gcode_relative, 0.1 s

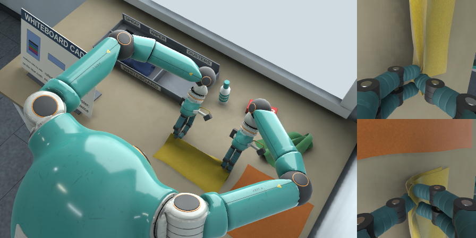R 403 -196 42, -60 0 -80, -80 0 60, 0, tips 0 -8 144, 12 4 146, -12 5 145. L 401 18 43, -61 0 -79, -79 0 61, 0, tips 0 7 145, 12 -4 146, -12 -4 146. Base. Camera -176 -375 1264, 44 30 -85, 60 -80 3

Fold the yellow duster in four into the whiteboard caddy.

T1 G91 G1 X5.0 Y0.0 Z-3.9 A0.0 B0.7 C0.0 S0.0
T2 G91 G1 X5.2 Y-0.3 Z-3.4 A-0.3 B0.5 C-0.1 S0.0
